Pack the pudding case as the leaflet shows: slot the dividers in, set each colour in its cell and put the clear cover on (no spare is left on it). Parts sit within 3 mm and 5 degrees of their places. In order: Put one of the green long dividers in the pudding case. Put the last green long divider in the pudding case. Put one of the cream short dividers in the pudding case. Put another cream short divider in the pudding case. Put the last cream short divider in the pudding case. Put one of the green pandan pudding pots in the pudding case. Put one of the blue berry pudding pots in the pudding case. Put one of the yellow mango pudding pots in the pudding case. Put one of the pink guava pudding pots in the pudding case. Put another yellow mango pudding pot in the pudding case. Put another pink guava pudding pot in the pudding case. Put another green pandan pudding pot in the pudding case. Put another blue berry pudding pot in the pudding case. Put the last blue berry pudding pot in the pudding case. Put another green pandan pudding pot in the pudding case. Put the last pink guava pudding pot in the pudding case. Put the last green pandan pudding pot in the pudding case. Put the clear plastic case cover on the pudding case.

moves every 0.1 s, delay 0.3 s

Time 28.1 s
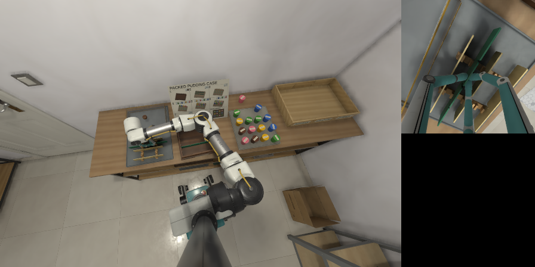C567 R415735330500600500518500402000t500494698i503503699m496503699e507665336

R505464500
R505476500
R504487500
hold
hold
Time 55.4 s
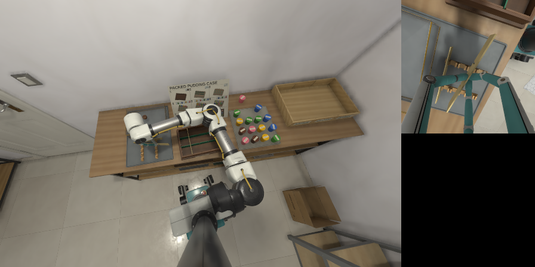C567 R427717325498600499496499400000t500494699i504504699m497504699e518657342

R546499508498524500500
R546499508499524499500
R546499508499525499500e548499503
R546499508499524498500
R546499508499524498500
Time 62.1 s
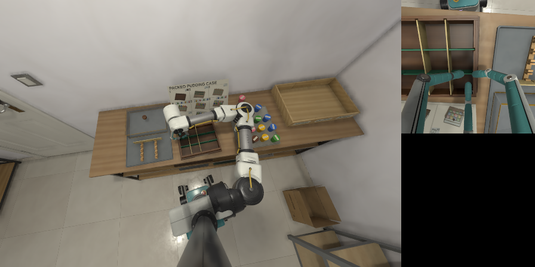C567 R466721339500600500406500533021t500483700i514508699m486509699e556661347

R450499498500525501500
R450498498500525501500
R450498498501525501500
R449498498501525501500
R450498498501525500500
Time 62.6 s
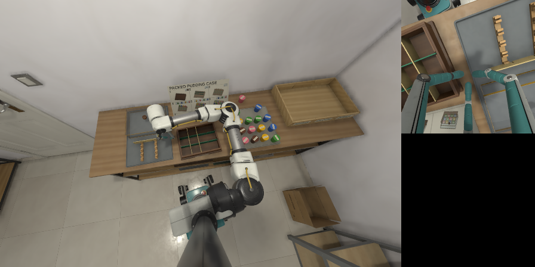C567 R447721339501600500423501564021t500483700i515508699m486509699e537659346

R450498497501525500500
R450499497501524500500
R451500498501524501500
R453507498500523501500
R458515498500521501500
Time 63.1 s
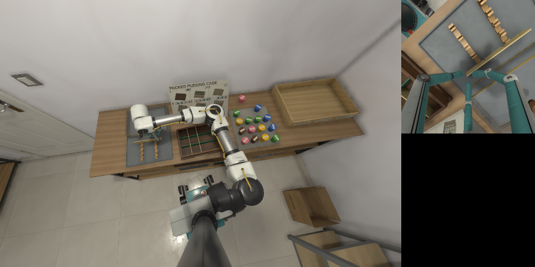C567 R427721339501600500449501586021t500483700i515508699m486509699e518659342

R469521498500515501500e472507484
R481522499501509501500
R492515499
R498508499501502500500
hold
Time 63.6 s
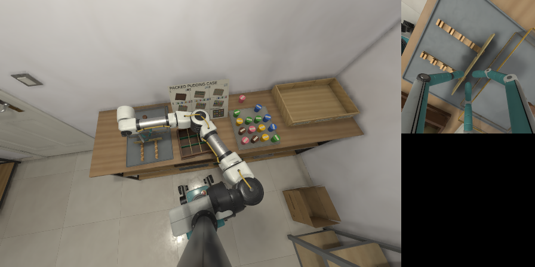C567 R410725338500600499478501597021t500483700i515508699m486509699e501660334

hold
hold
R500507499t500503500i499499501m502499500
R500515499t500504499i497498500m503498499
R500520499t500508497i491495497m510494497
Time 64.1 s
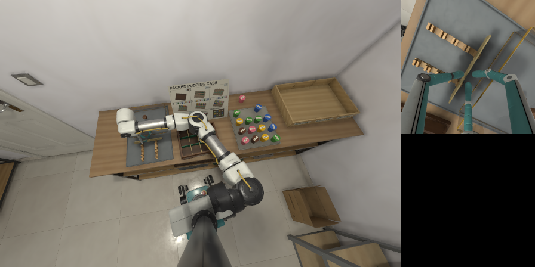C567 R408729339500600500482500598021t500483700i515508699m486509699e500661333

R499519499500500501500t500499500i499500500m500499500
R500513499t500497501i502501501m497501501
hold
R500502499
hold
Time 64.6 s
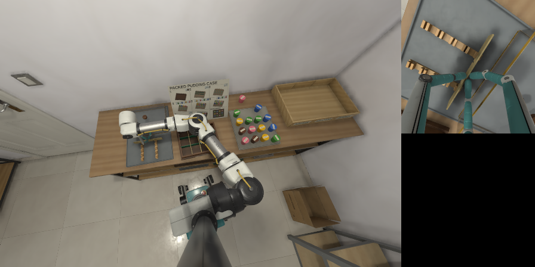C567 R408735339500600500482500598011t500487699i510506699m491505698e500664332

hold
hold
Rt500502500i498499500m501500500
Rt500505500i496498500m504498500
hold
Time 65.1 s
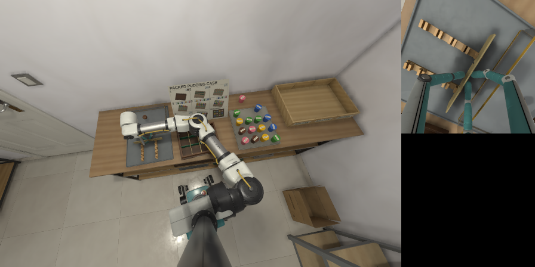C567 R408736339499600500482500598016t500485699i512507699m488507699e500665332

Rt500505500i496498500m504498500
Rt500505500i496498500m504498500
Rt500499500i496497500m504498500
Rt500499500i495497500m499500500
Rt500506498i495497498m504497498
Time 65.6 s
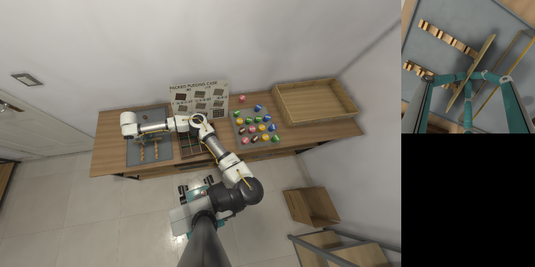C567 R407736339499600500482500598006t500491700i508505700m492505699e500665332

Rt500518494i483490491m517490492
Rt500526489i471482483m530483484
R500498499t500529486i467479479m533480480
R500491499t500528487
R500481499m532480481
